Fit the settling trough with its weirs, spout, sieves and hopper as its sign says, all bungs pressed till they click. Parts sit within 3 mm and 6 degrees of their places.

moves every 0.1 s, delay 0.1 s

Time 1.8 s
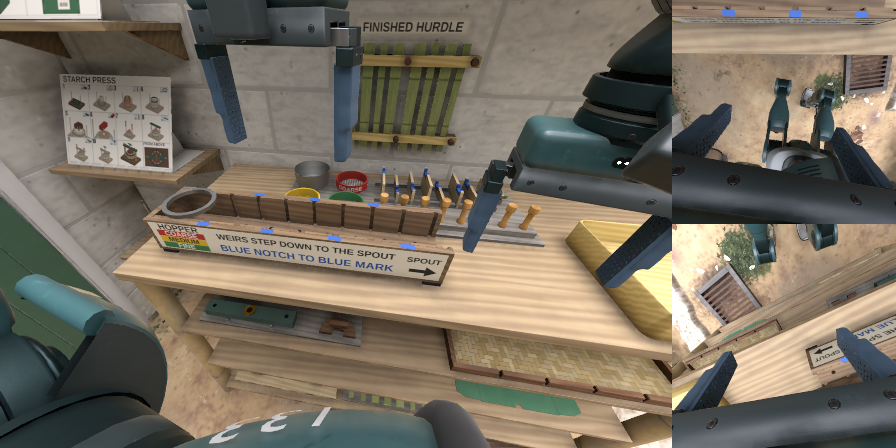C540 R550547292500600500407500537110e611505251 L486524310500600500593501464110e415488300 E522539

hold
R500498500 L500498500
R500492500e500492500 L500492500e500492500
R500483500e500483500 L500483500e500483500
R500477500e500478500 L500477500e500478500
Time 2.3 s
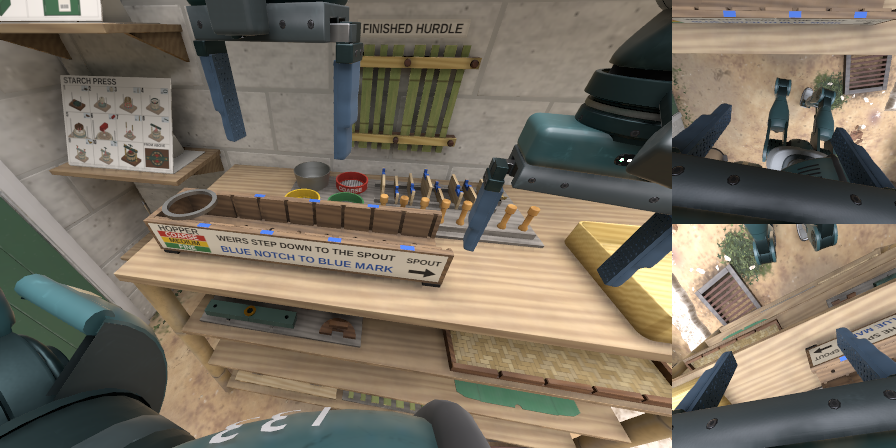C540 R550546292500600500407500537110e611506251 L486524310500600500593500464110e415489300 E522539

R500474500e499477500 L500474500e501477500
R500476500e499477500 L500476500e501478500
R500477500e500478500 L500478500e500478500
R500479500e500479500 L500479500e500478500
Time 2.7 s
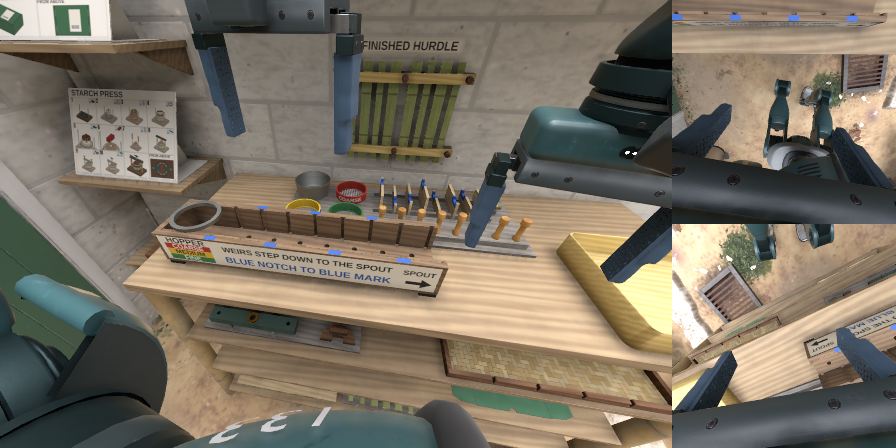C540 R550545292500600500407500537110e611505251 L486523310500600500593500464110e415489300 E522539

R500479500e500479500 L500479500e500479500
R500480500e500479500 L500479500e500479500
R500481500e500480500 L500481500e499479500
R500487500e501482500 L500487500e498482501
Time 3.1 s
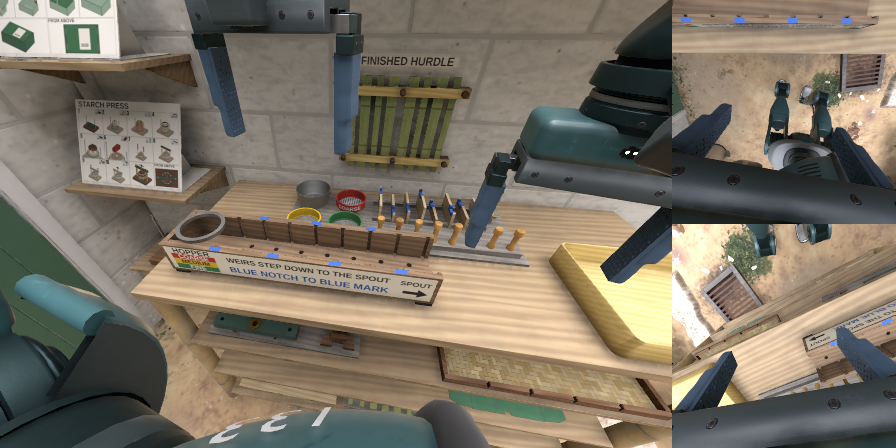C540 R550546292500600501407500537110e611504251 L486523310500600500593500464110e415488300 E522539

R500495500
hold
hold
hold
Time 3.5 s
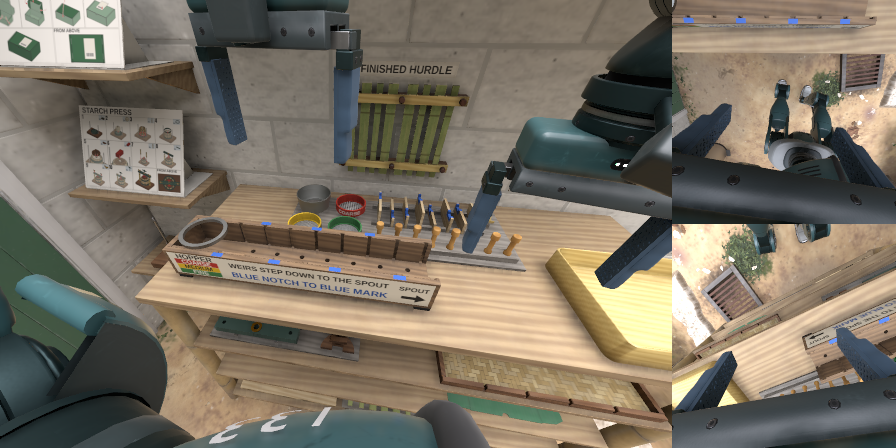C540 R550547292500600500407500537110e611505251 L486525310500600500593501464110e415488301 E522539

hold
hold
B500500505
B501499513
B502499521
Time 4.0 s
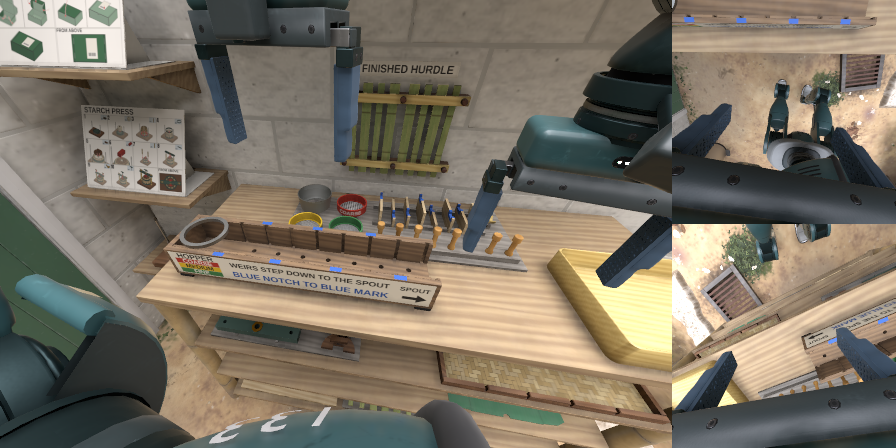C539 R550547292500600501407500537110e611505251 L486525310500600500593501464110e415488301 E522539

B503498529
B504498537
B504497545
B505497552
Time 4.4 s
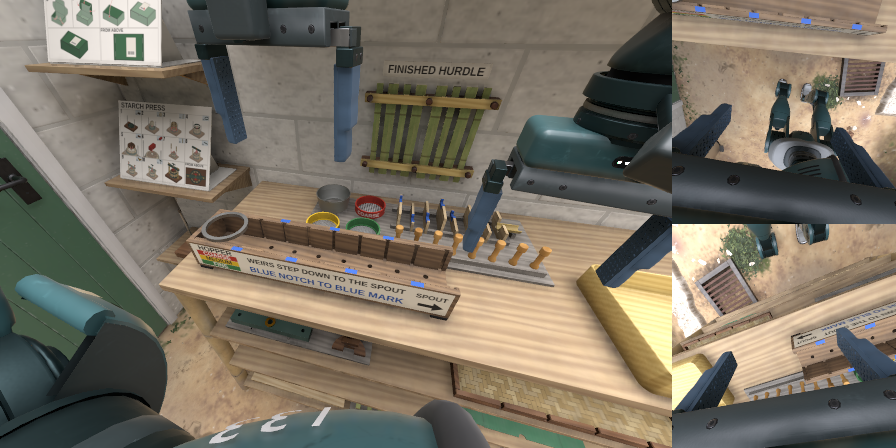C540 R550547292500600500407500537110e611505251 L486525310500600500593500464110e415488301 E522539

B506496559
B506496564
B506496569
B507496574
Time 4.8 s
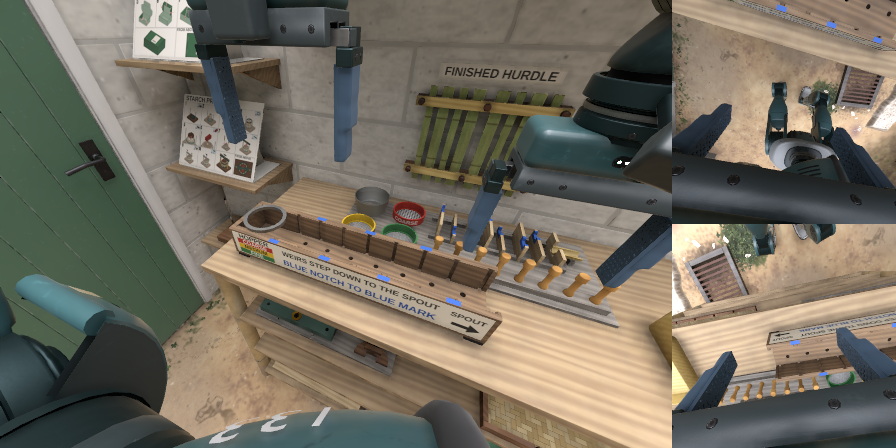C540 R550547292500600500407500537110e611504248 L486525310500600500593500464110e417488302 E522539

B508496578
B508496580
B508496582
B508495583
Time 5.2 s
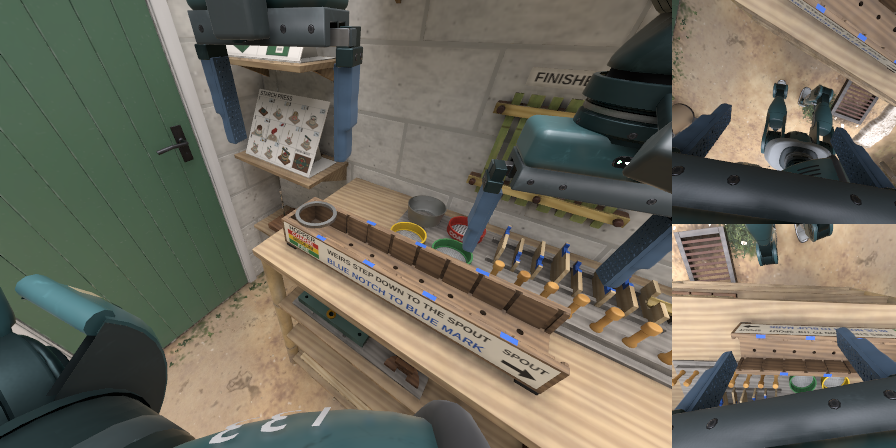C540 R550547292500600500407500537110e611505251 L486525310500600500593500464110e415488300 E522539

B508495584
B508495582
B508496581
B507496578
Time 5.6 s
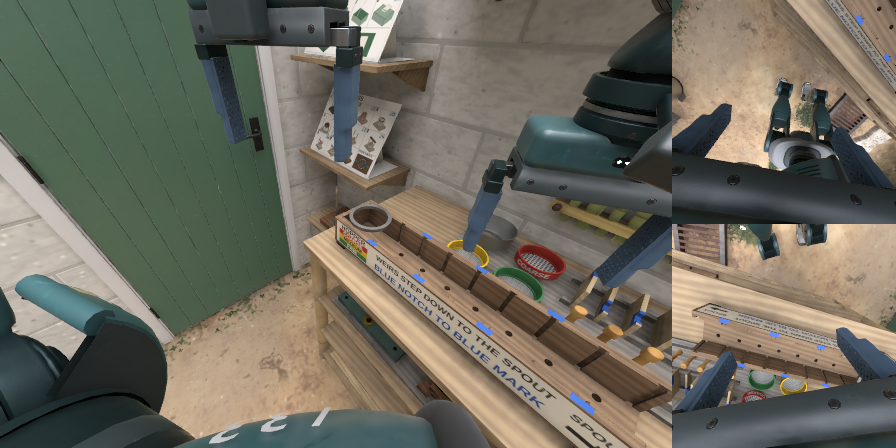C540 R550547292500600500407500537110e612504247 L486525310500600500593500464110e417488303 E522539

B507496576
B507496571
B506496566
B505496561
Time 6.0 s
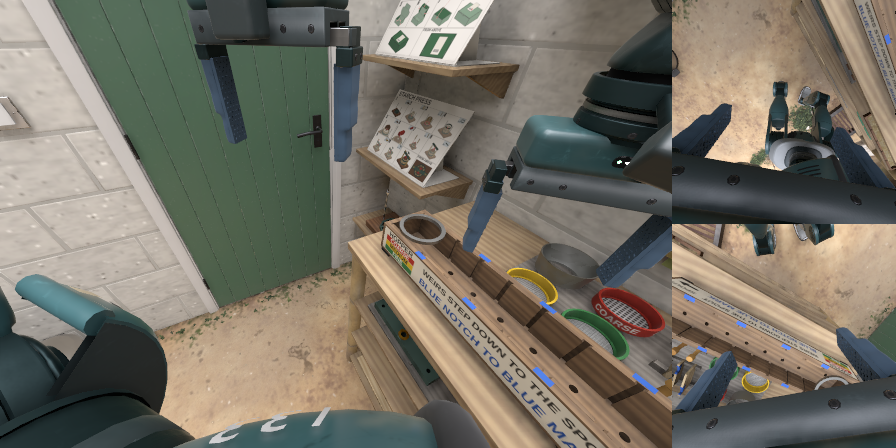C540 R550547292500600500407500537110e611504251 L486525310500600500593500464110e415488300 E522539

B505497555
B505497548
B504498540
B503498533
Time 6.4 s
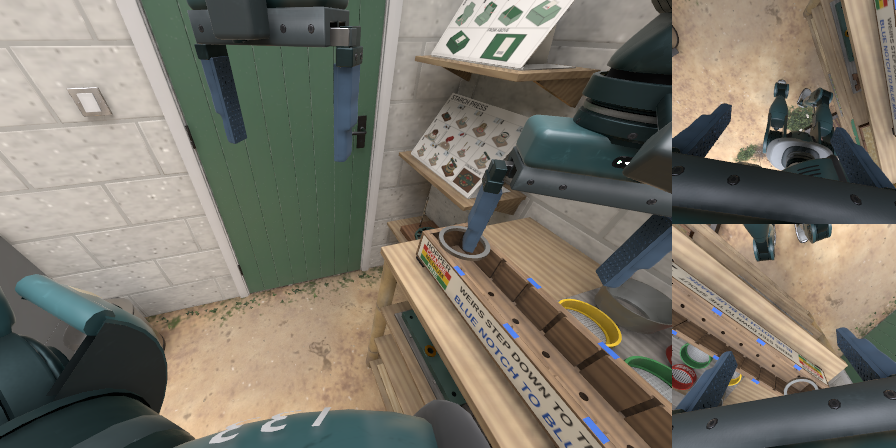C540 R550547292500600500407500537110e611504249 L486525310500600500593500464110e416488302 E522539

B502499525
B501499516
B501499507
hold
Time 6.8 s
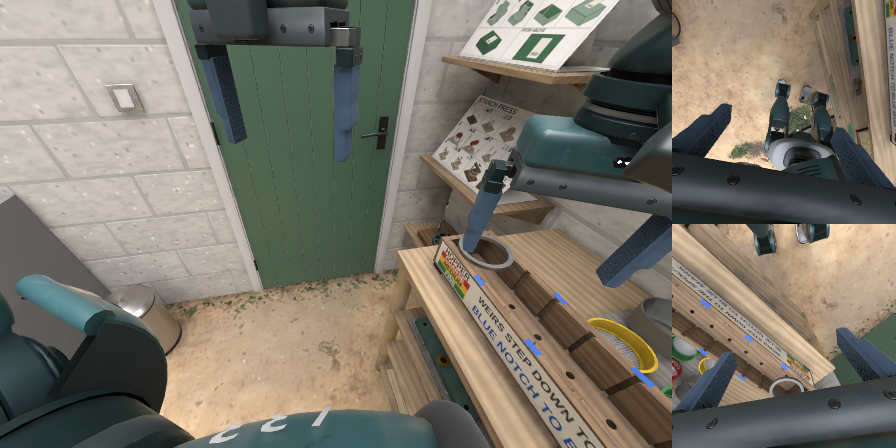C540 R550547292500600500407500537110e611504251 L486525310500600500593500464110e415488301 E522539

hold
hold
hold
E497500
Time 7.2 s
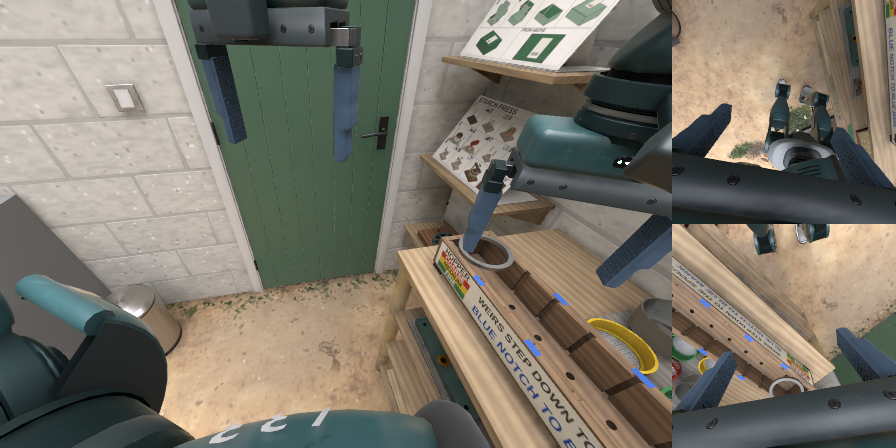C540 R550547292500600500407500537110e611505251 L486525310500600500593500464110e415488301 E522539

E481501
E455502
E423503
E392504
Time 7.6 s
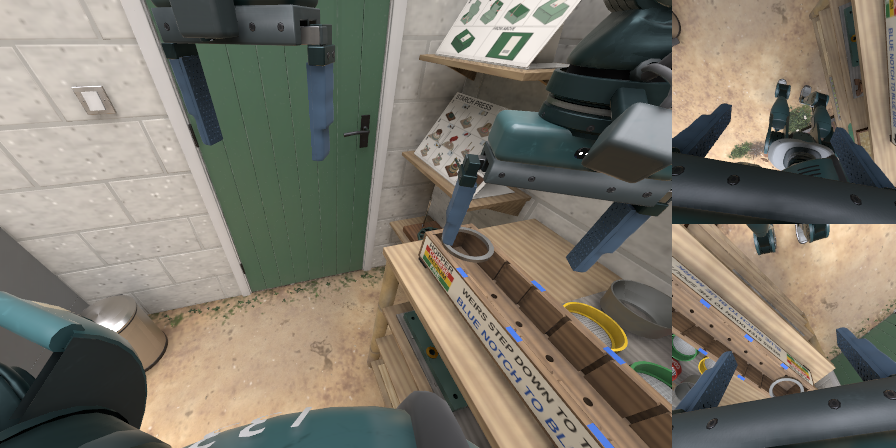C540 R543547297500600500404500527110e608504263 L478524308500600500596500474110e408488291 E516539

E367505
E350505
E342505
E345505
